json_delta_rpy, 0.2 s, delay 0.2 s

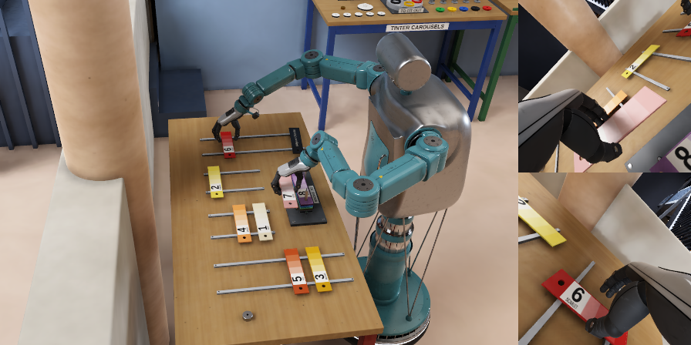R 633 -363 42, 0 0 -100, 100 0 0, 51, tips 15 14 124, 21 79 125, 4 80 126. L 475 97 129, 0 0 -100, -100 5 0, 40, tips 15 -19 124, 21 -73 125, 4 -74 125. Base. Camera 822 1532 1333, -13 -78 -61, -99 15 2

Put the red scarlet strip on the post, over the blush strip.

{"left": {"position": {"x": -28.8, "y": -34.4, "z": -3.8}, "rotation": {"roll": -0.1, "pitch": -0.3, "yaw": 0.9}, "grip": 0.26}}
